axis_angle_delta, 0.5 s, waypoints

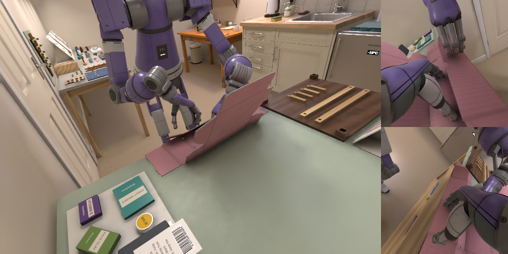R 375 -65 827, 24 -17 -96, -4 98 -19, 73, tips 15 3 124, 21 90 125, 4 91 125, -12 91 122. L 443 68 796, 1 -1 -100, -24 97 -1, 91, tips 14 4 125, 21 -98 126, 3 -105 125, -12 -101 121. Base. Camera 1016 -284 1261, -78 29 -56, 43 89 -14

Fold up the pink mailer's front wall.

right position: -2.0 -0.1 0.7; rotation: -0.09 -0.99 0.12 12.4; gripper: 7.2; thumb: 0.0 0.0 0.0; index: 0.0 -0.1 0.0; middle: 0.0 0.0 0.0; ring: -0.3 -0.2 0.1
left position: -0.1 0.1 -0.6; rotation: 0.45 0.86 -0.26 0.8; gripper: 7.6; thumb: 0.1 -0.5 0.1; index: 0.0 0.0 0.0; middle: 0.1 0.3 0.1; ring: 0.0 0.0 0.0
base: 0.0 0.0 0.0
